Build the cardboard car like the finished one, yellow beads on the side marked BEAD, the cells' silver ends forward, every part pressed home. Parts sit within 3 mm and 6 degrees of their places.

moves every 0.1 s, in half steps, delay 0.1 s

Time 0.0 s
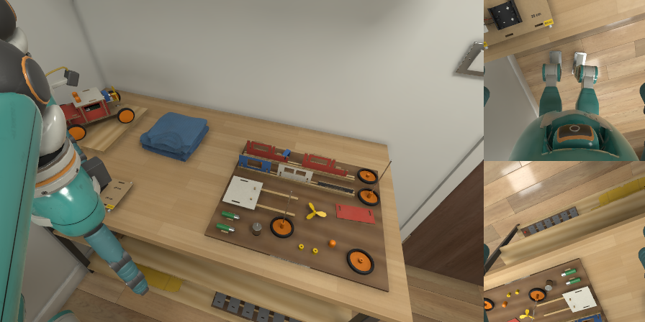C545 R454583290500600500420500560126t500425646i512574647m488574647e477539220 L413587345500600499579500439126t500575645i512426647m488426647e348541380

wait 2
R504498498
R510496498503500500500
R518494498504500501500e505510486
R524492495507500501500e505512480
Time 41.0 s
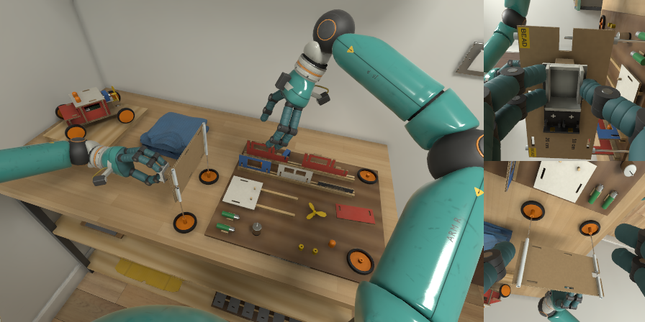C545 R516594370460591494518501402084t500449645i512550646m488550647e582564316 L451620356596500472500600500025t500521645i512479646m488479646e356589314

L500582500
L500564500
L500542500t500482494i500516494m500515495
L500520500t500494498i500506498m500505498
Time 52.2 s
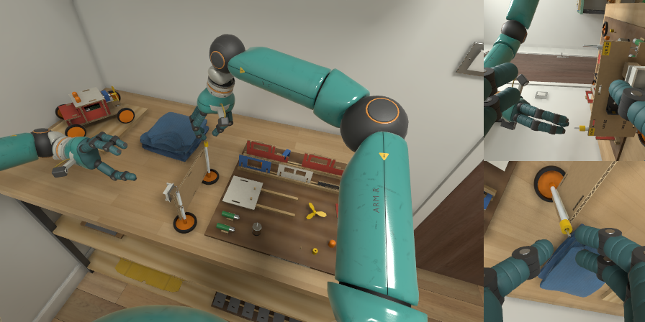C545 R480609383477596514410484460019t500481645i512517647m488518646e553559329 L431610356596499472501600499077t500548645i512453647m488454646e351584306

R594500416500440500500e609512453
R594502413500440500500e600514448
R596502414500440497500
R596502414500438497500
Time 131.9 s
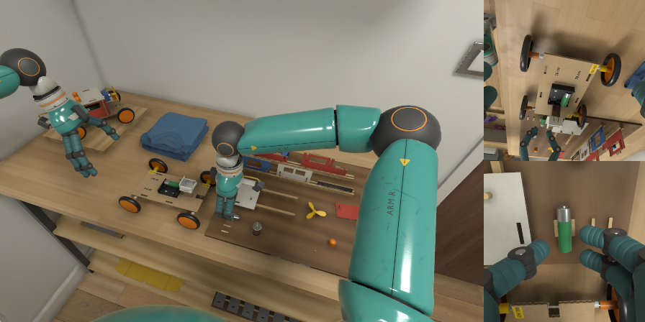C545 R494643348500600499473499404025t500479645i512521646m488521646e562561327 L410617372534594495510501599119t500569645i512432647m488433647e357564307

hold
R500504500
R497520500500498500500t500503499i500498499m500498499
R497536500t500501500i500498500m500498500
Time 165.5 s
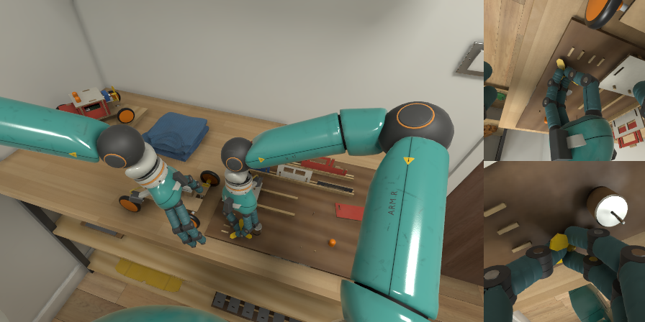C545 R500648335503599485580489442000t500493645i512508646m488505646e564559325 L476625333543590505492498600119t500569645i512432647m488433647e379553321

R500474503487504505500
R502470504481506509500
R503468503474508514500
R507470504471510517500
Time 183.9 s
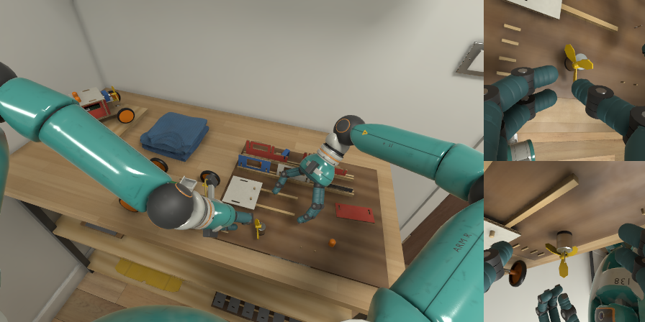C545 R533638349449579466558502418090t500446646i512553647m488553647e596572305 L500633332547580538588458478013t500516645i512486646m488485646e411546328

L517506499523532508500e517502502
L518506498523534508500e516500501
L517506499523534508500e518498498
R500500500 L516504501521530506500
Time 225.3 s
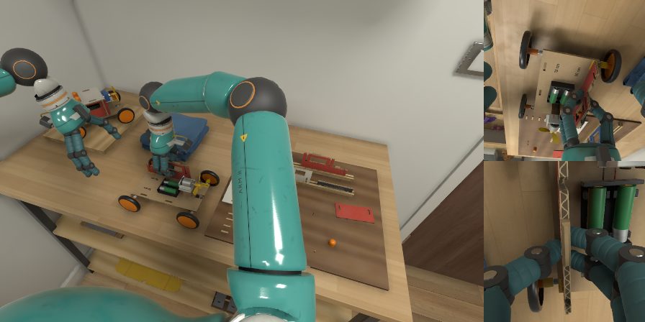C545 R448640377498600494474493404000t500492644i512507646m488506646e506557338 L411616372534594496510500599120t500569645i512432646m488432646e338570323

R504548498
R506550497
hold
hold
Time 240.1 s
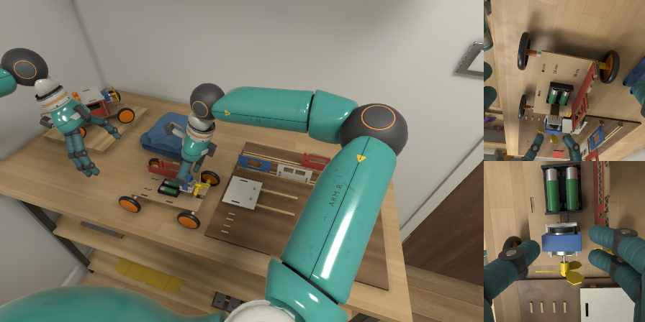C545 R466626362472596502530507595041t500470645i512528646m488529647e549561327 L411616372534594496510500599120t500569645i512432646m488432646e338570323

R511504521468532484500
R512504519468532484500
R509504517474528487500e464498516
R506504508486516492500e479498508
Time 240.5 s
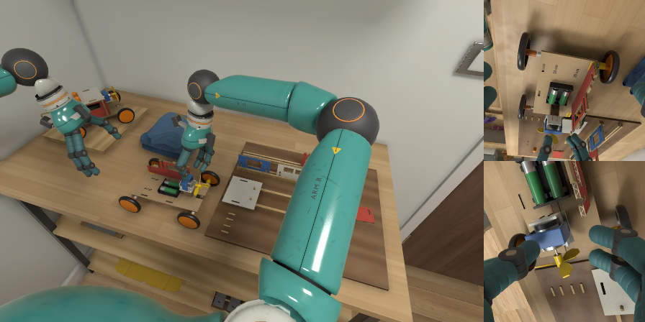C545 R468627366482597484553523581041t500470645i512528646m488529647e540562332 L411616372534594496510500599120t500569645i512432646m488432646e338570323

hold
R500500500
hold
R500504500
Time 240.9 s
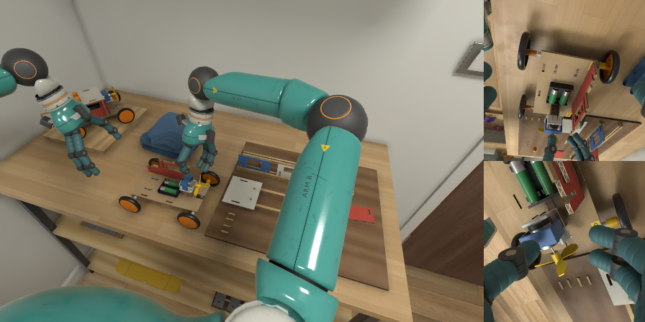C545 R469627367484596479560526576041t500470645i512529646m488529647e537561333 L411616372534594496510500599120t500569645i512432646m488432646e338570323

R501512501
R502520504501500499500
R502522504
R501524501
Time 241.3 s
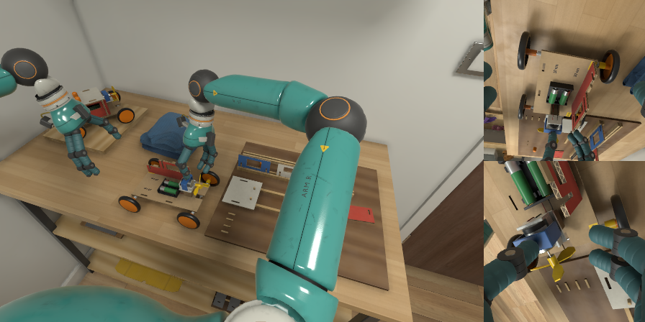C545 R469629367484597480560526576043t500469645i512529646m488529647e537562334 L411616372534594496510500599120t500569645i512432646m488432646e338570323

R501532501
R503538503
R506546500t500504501
R507548498
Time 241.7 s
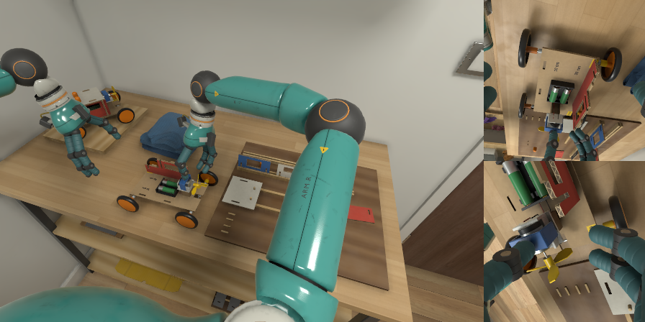C545 R469630368481596479559528576046t500466645i512529646m488529647e538564334 L411616372534594496510500599120t500569645i512432646m488432646e338570323

R506548500t500507501
R506546503t500509501
R507546504t500510501
R506538503t500512501
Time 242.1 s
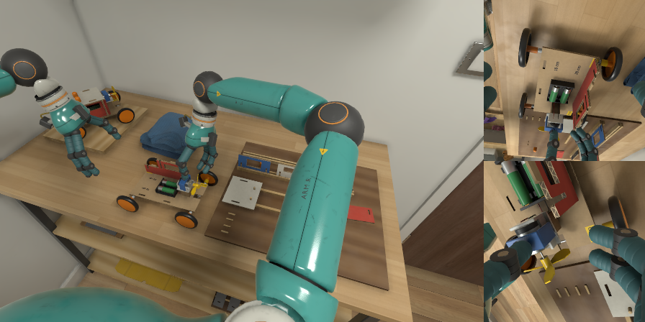C545 R469630369480595477559530575049t500463645i512529646m488529647e538565335 L411616372534594496510500599120t500569645i512432646m488432646e338570323

R504520496t500515501
R501496490t500516500
R503472491t500516500e497468489
R501458496t500512499
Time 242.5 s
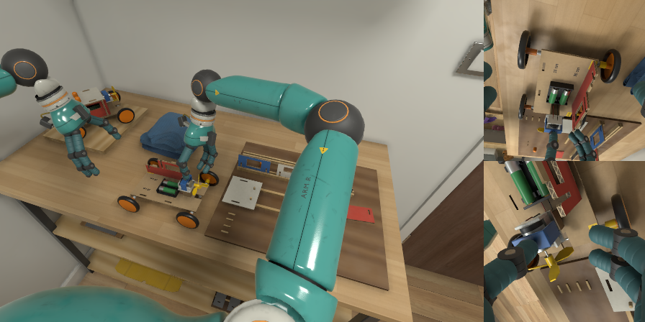C545 R469629368483596478559528575040t500472646i512529646m488529647e538564334 L411617372534594496510500599120t500569645i512432646m488432646e338570323

R500466497t500499499
Rt500493499
Rt500492500
R499500501
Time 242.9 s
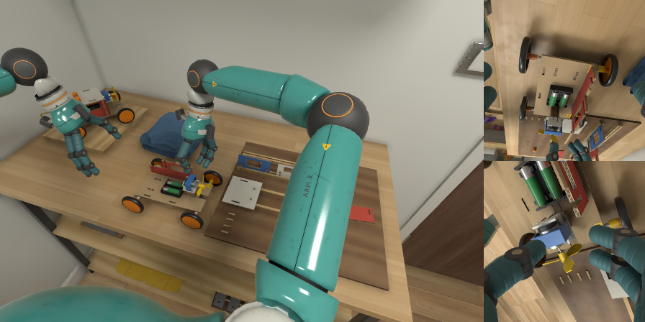C545 R469623367484597480560526576038t500474645i512529646m488529647e537560333 L411616372534594496510500599120t500569645i512432646m488432646e338570323

Rt500497500
hold
hold
hold
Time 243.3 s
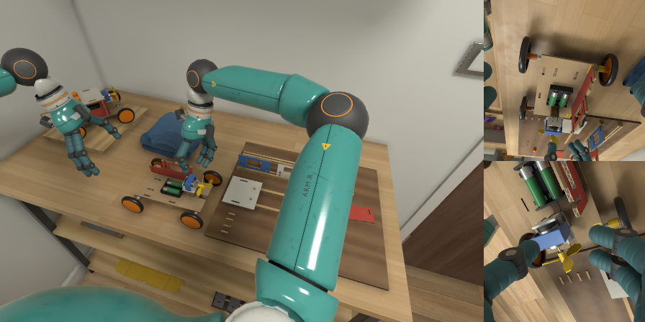C545 R469623367485597480560525576042t500470645i512529646m488529647e537560333 L411616372534594496510500599120t500569645i512432646m488432646e338570323

hold
R547488511504496498500t500507500i500493500m500493500
R596478523508490497500t500512500i500489500m500488500
R616474528510486495500t500504499i500498499m500497499e558494467
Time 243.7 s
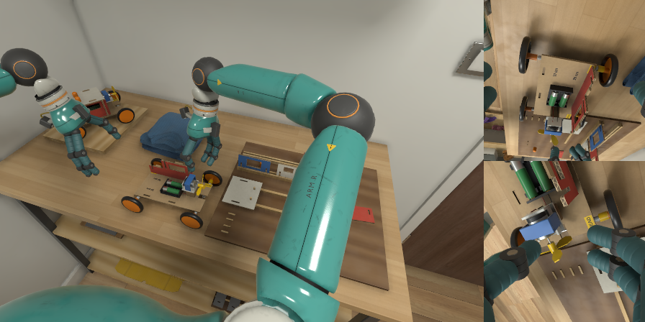C545 R476622369486597482558523578035t500473645i512525646m488526647e539560332 L411616372534594496510500599120t500569645i512432646m488432646e338570323

R614478527508486494500t500517494i500487496m500487496e550494467
R613484528508488494500t500503500i500498500m500498500e548500468
R613492528508488494500t500514495i500489497m500489497e547508470
R616496528511486494500t500496503i500502502m500501502e543506472
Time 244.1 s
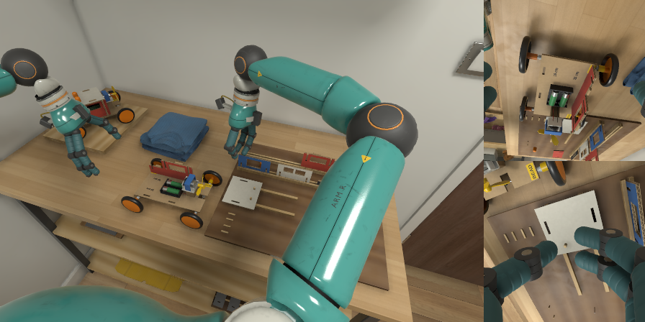C545 R501617376491599487551516585015t500485643i512517645m488517645e551559325 L411616372534594496510500599120t500569645i512432646m488432646e338570323

R616500528511486494500t500505499i500496499m500495499e539508473
R614498530508486494500t500516493i500487496m500487495e534510472
R616502528508486494500t500495502i500502502m500503502e529512478
R614510527510486493500i500506503m500507503e528512479
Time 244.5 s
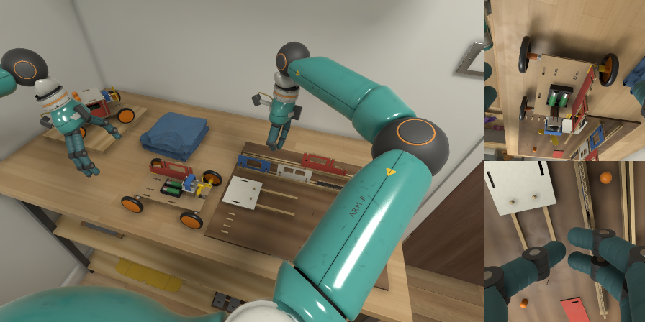C545 R526617382495600494542508590000t500496640i512508643m488508643e560561319 L411616372534594496510500599120t500569645i512432646m488432646e338570323

R611518527511488494500t500487505
R609530527510488495500
R607542526508488494500
R603550527508488494500
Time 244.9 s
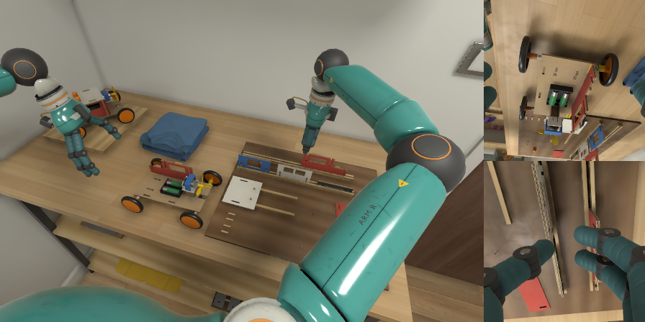C545 R550622388499600501533500594017t500483645i512516646m488517646e565565315 L411616372534594496510500599120t500569645i512432646m488432646e338570323

R594550525508488494500
R560532515507492495500
hold
R500500500
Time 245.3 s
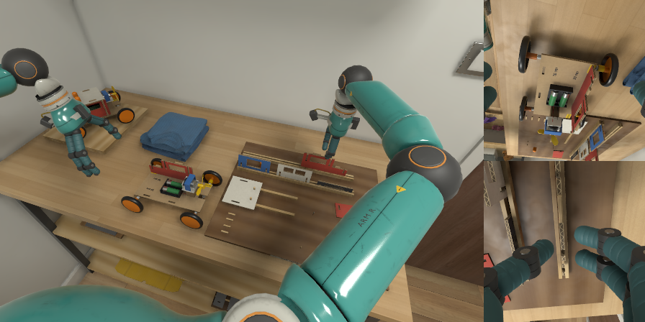C545 R567630393502600506527494596017t500482645i512517647m488517646e568570315 L411616372534594496510500599120t500569645i512432646m488432646e338570323

hold
hold
hold
R499526499t500502499i500498499m500498499
R497552500t500507497i500495498m500495498e502512504
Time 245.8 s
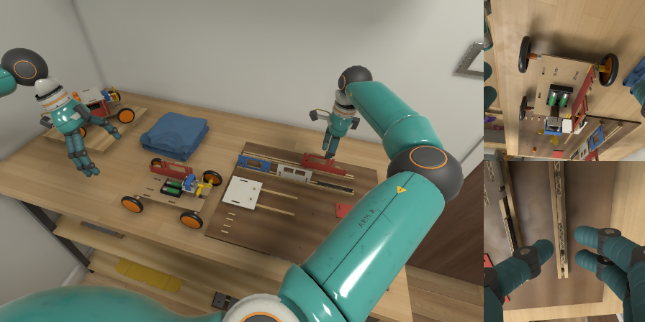C545 R566630393502600506527494596017t500482645i512517647m488517646e568570314 L411616372534594496510500599120t500569645i512432646m488432646e338570323

R500560500499500501500t500503499i500498499m500498499e499512507
R499552501t500507498i500495499m500495499e500516506
R500538500t500511496i500491497m500491497
R500526500t500496502i500502501m500502501
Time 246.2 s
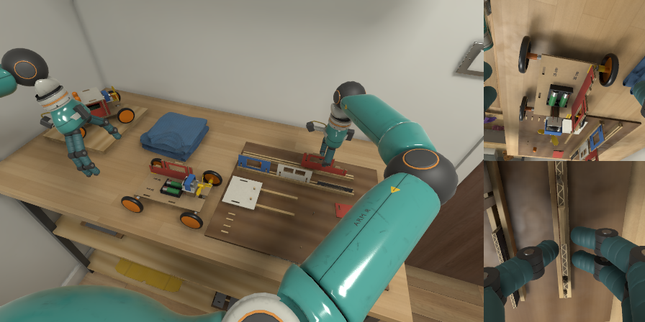C545 R566642393501600505527495596009t500487643i512513645m488513645e568573315 L411616372534594496510500599120t500569645i512432646m488432646e338570323

R500512500i500505502m500505502
Rt500490504i500507503m500507503
R500500500t500496501i500503501m500503501
R500500500t500504500i500497500m500497500
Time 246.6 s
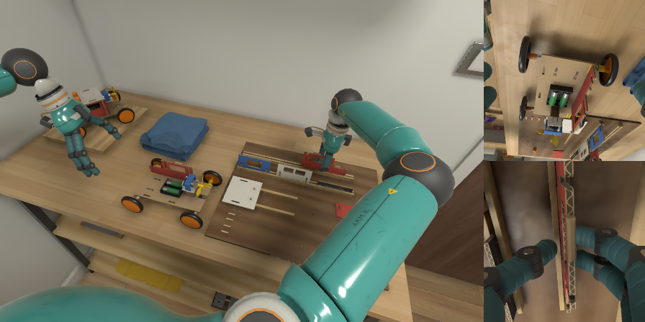C545 R566645393501600505527495596014t500484645i512515646m488515646e568575315 L411616372534594496510500599120t500569645i512432646m488432646e338570323

Ri500495500m500495500
Rt500505500i500495500m500495500
Rt500505500i500495500m500495500
Rt500505500i500495500m500495500
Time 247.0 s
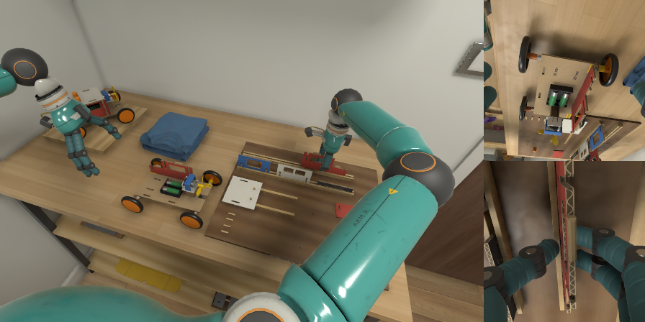C545 R566645393501600505527495596007t500488645i512512647m488512647e568575315 L411616372534594496510500599120t500569645i512432646m488432646e338570323

Rt500505500i500495500m500495500
Rt500501500i500499500m500499500
Rt500511495i500492496m500492496
Rt500521487i500484491m500484491
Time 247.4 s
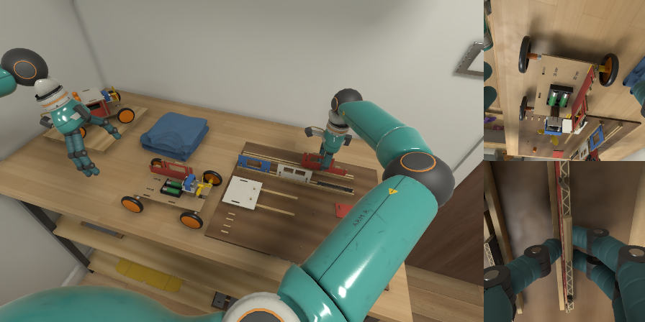C545 R566645393501600505527495596001t500490646i512509647m488509647e568575315 L411616372534594496510500599120t500569645i512432646m488432646e338570323

Rt500528482i500478488m500478488
hold
hold
R500474500
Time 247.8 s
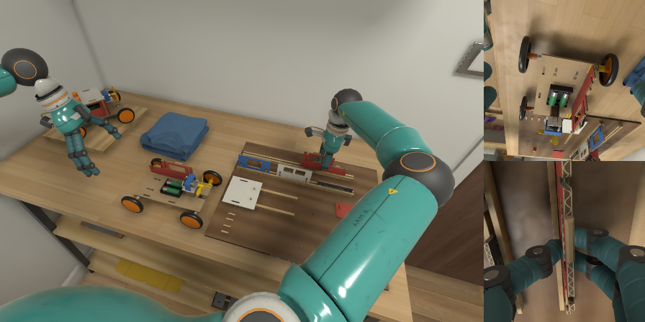C545 R566645393501600505527495596000t500493645i512507646m488507646e568575315 L411616372534594496510500599120t500569645i512432646m488432646e338570323

R500444500
R500422500
R497410497
R491394495499506499500
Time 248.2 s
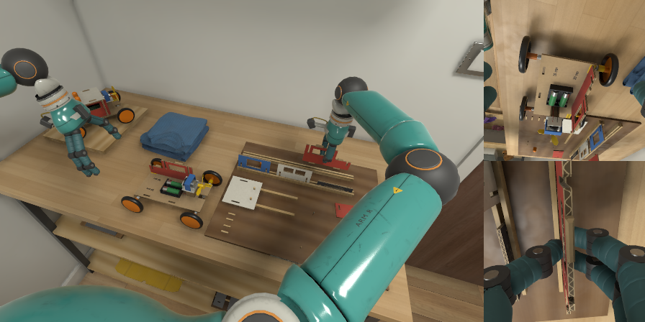C545 R566635393501600505527495596000t500493645i512507646m488507646e568572315 L411616372534594496510500599120t500569645i512432646m488432646e338570323

R480386492499514499500e482454499
R453404486500532500500
R431430480500548500500
R423462477500556500500
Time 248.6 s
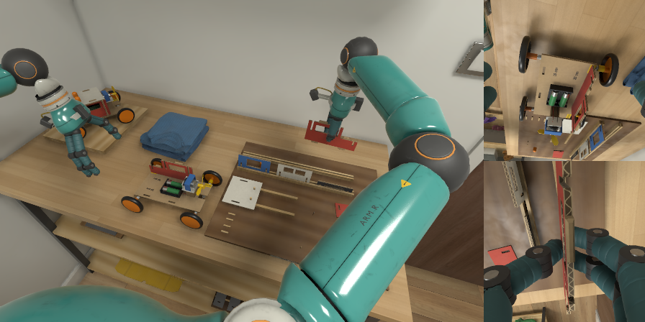C545 R561612391503600505539494592000t500493645i512507646m488507646e565563314 L411616372534594496510500599120t500569645i512432646m488432646e338570323

R420484478500560500500
R418496476499562501500
R417498478499562501500
R419500479499560501500e481480509
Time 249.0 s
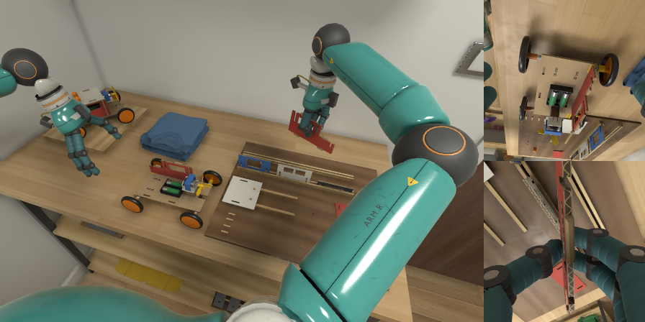C545 R544607386505600504574494567000t500493645i512507646m488507646e564559313 L411616372534594496510500599120t500569645i512432646m488432646e338570323

R419502479500560500500
R420502478500562500500
R420500478500562500500
R420500478500560503500
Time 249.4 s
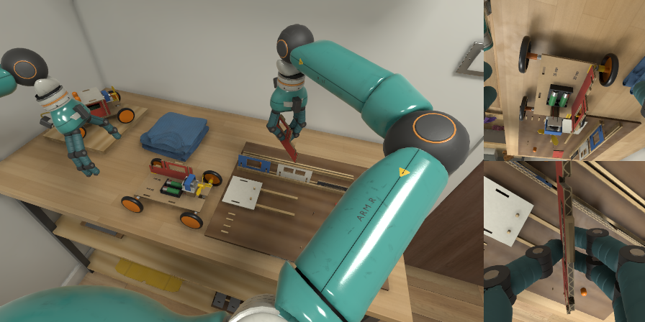C545 R526607381507600501596493528000t500493645i512507646m488507646e560555315 L411616372534594496510500599120t500569645i512432646m488432646e338570323

R419500479500560503500e467478515
R417500478500562500500
R418498476500562500500
R420500478500560500500
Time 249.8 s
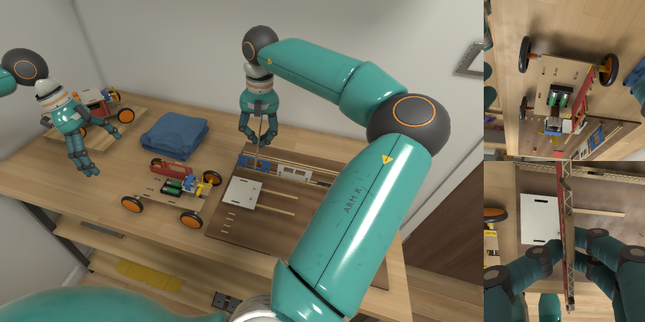C545 R508607376506600499598494483000t500493645i512507646m488507646e553551318 L411616372534594496510500599120t500569645i512432646m488432646e338570323

R420500478499560501500
R420500478499560501500
R420500478500562500500e452476510
R420500478500562500500e448474509
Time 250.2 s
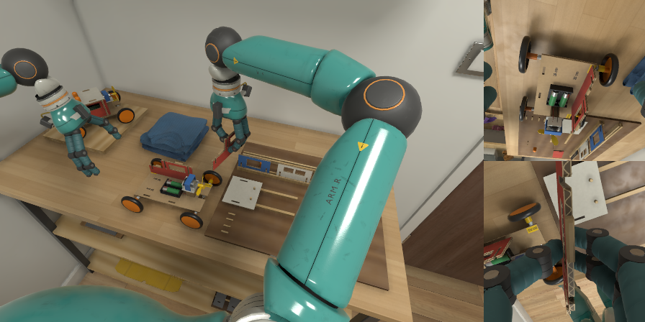C545 R491607370505600496581493442000t500493645i512507646m488507646e544547322 L411616372534594496510500599120t500569645i512432646m488432646e338570323

R418500476501560501500e448478509
R420500478500560500500e452490513
R421500476499560501500e452496516
R420500478499560501500e451492512
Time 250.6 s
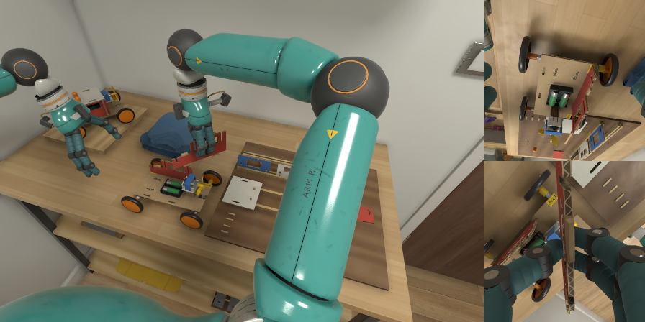C545 R473607365504600494547493412000t500493645i512507646m488507646e532543325 L411616372534594496510500599120t500569645i512432646m488432646e338570323

R418502476500560500500e448496512
R418510476500560500500e448502515
R423526477500560500500e448502512
R433554481501552501500t500525484i500478488m500478488
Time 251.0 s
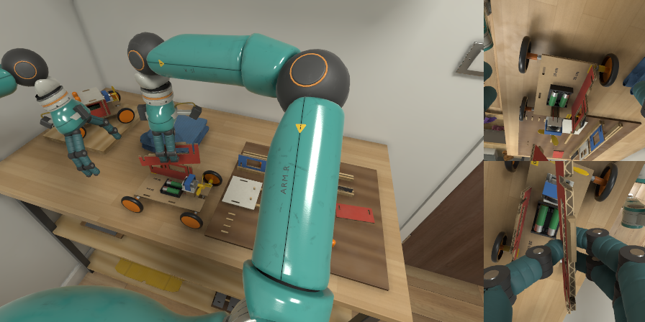C545 R456608360501600493505493400000t500493644i512508646m488508646e521542328 L411616372534594496510500599120t500569645i512432646m488432646e338570323

R446588485501540501500
R470612491500524500500
R491614497
R500572500
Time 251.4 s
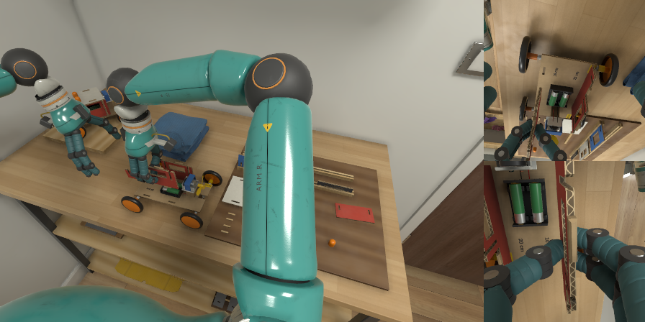C545 R444626356499600494475494403000t500493644i512508646m488508646e511546332 L411616372534594496510500599120t500569645i512432646m488432646e338570323

hold
R501500499
hold
R501502501
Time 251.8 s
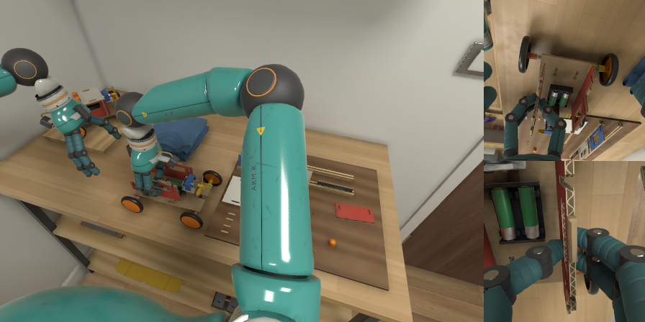C545 R444635356499600494474494404000t500493644i512508646m488508646e511550334 L411616372534594496510500599120t500569645i512432646m488432646e338570323

R499508501501500499500
R497514503504500498500
R497514503
R499512501
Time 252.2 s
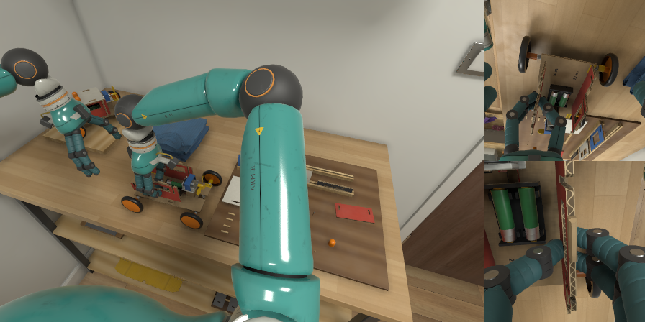C545 R444636356500600495474495403000t500493644i512508646m488508646e510550334 L411616372534594496510500599120t500569645i512432646m488432646e338570323

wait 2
Rt500524486i500477488
hold
R500502500
R500510500
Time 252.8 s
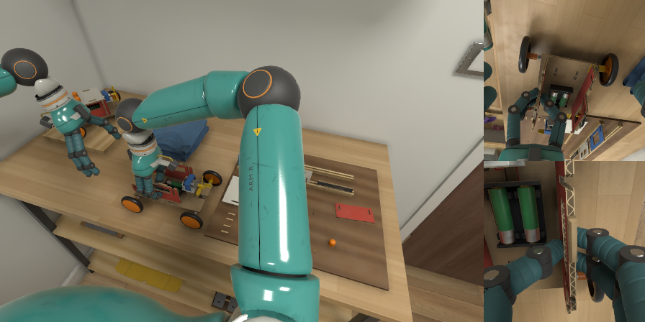C545 R444638357500600495474495403000t500493644i512508646m488508646e510551335 L411616372534594496510500599120t500569645i512432646m488432646e338570323

R500518500
R501528499
R501536499
R503544500t500525485i500478489m500478489
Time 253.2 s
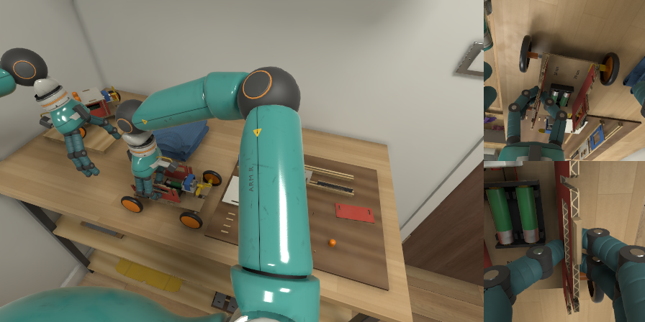C545 R443638356499600496474496403000t500494644i512508646m488508646e509551335 L411616372534594497510500599120t500569645i512432646m488432646e338570323

R504550501
R506542505
Rt500517491i500474486m500474486
hold
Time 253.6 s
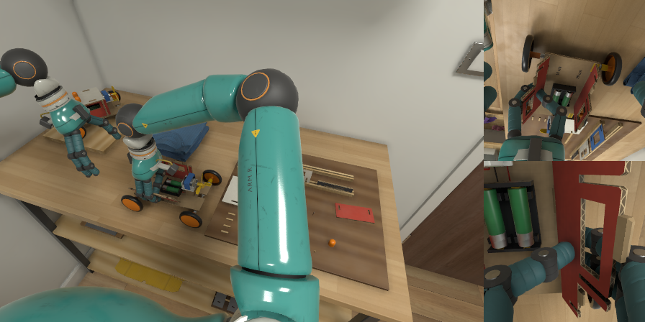C545 R443640356499600497474497403000t500500639i512512648m488512648e509552335 L411616372534594496510500599120t500569645i512432646m488432646e338570323

hold
R506536500
hold
hold
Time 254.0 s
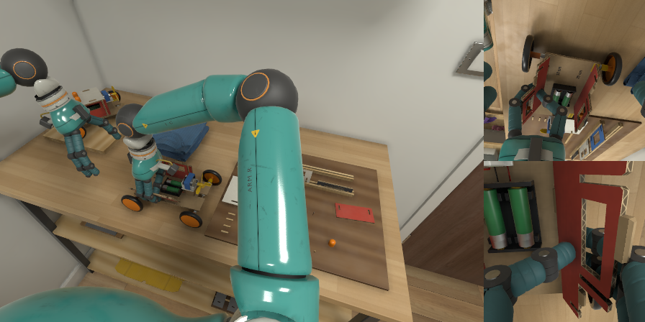C545 R443641357499600497474497403000t500501638i512512647m488512648e509552335 L411616372534594496510500599120t500569645i512432646m488432646e338570323

hold
hold
R504534498
R504522498
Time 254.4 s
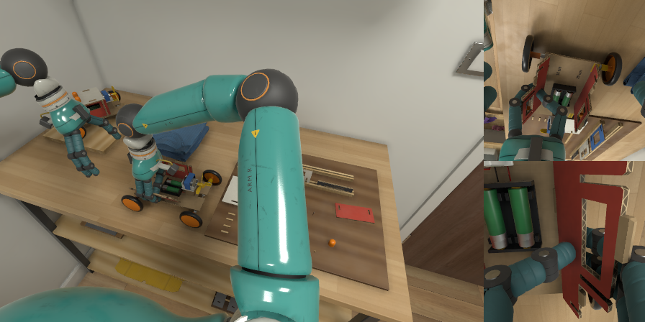C545 R443641357499600497474497403000t500501638i512512647m488512648e509552335 L411616372534594496510500599120t500569645i512432646m488432646e338570323

R504510498
R503498500
R501488499e500490494
R500480500e500484492
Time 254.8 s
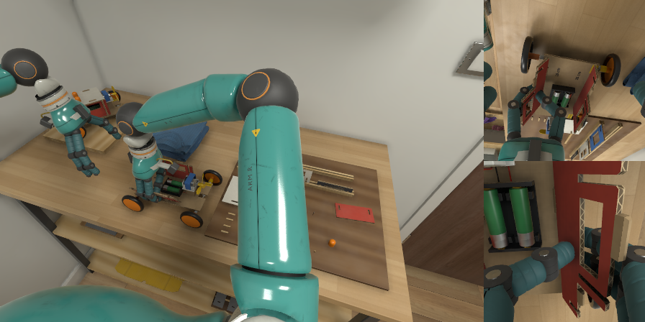C545 R444640356500600495474496403000t500500639i512512648m488512648e509552335 L411616372534594496510500599120t500569645i512432646m488432646e338570323

R500478500
R500486500
hold
hold
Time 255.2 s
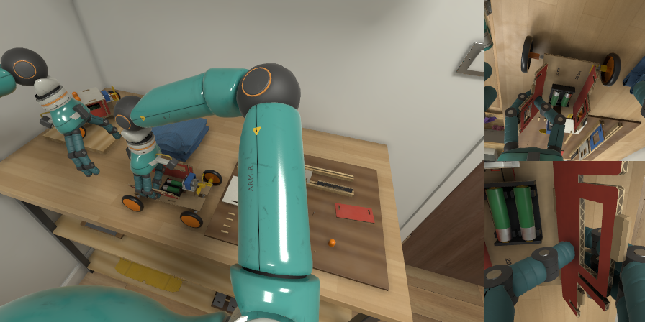C545 R444636356500600495474495403000t500501639i512512648m488512648e509550334 L411616372534594496510500599120t500569645i512432646m488432646e338570323

hold
R503506503489500503500
R503512506479500508500
R505516507475500509500
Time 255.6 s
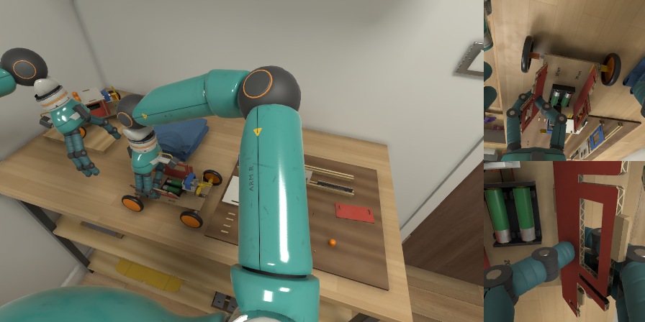C545 R444637357498599490474490404000t500501639i512512648m488512648e510551335 L411616372534594496510500599120t500569645i512432646m488432646e338570323

R503514506478500507500
R500512503486502503500
R499508501
R500506500500500500500
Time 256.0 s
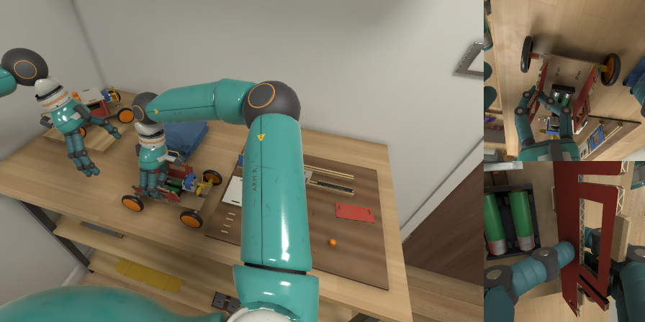C545 R444639357494597477474476406000t500501639i512512648m488512648e512559338 L411616372534594496510500599120t500569645i512432646m488432646e338570323

hold
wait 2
R499500499
R500502497t500513493i500479491m500479491
Rt500504498i500493498m500493498
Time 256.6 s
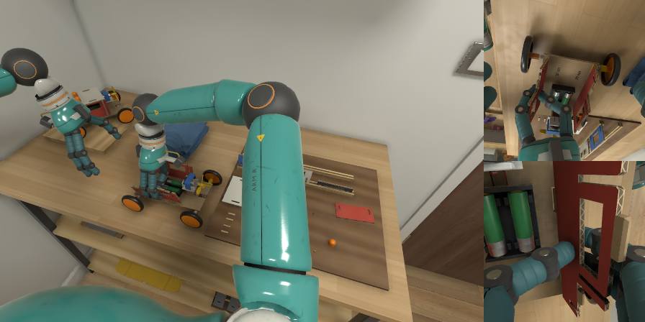C545 R444640357494597477474477406000t500501639i512512648m488512648e511559338 L411616372534594496510500599120t500569645i512432646m488432646e338570323

Rt500499500i500501500m500501500
R499504499t500498499i500502499m500501499
Rt500498500i500503499m500502499
Rt500498500m500502499
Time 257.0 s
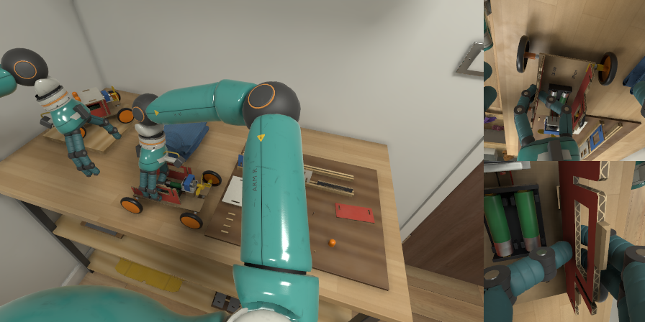C545 R444640357494597477474476406000t500498640i512515648m488515648e512559338 L411616372534594496510500599120t500569645i512432646m488432646e338570323

hold
Rt500499500
hold
R500496500510500498500
R500492500518500495500t500496502i500499500m500499500
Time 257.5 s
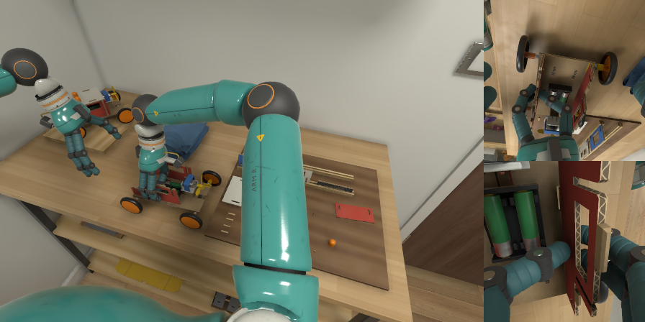C545 R444640357494597477474477406004t500496640i512517648m488517647e511559338 L411616372534594496510500599120t500569645i512432646m488432646e338570323

R501488499521500492500t500493504
R501490499520500494500t500492504i500498499m500498499
R500496500513500495500t500494503
Rt500495502
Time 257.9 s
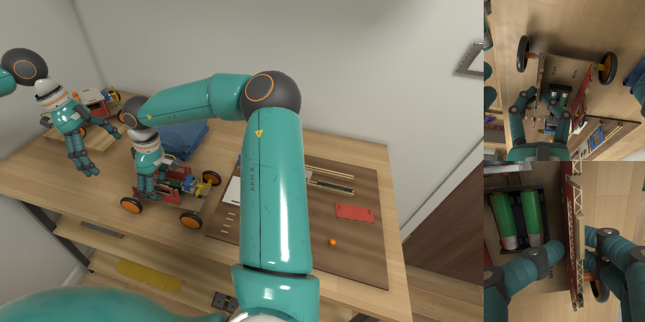C545 R444638357498600491474491404009t500490643i512516647m488516647e510553336 L411616372534594496510500599120t500569645i512432646m488432646e338570323

Rt500497501m500499500
hold
hold
R499500499
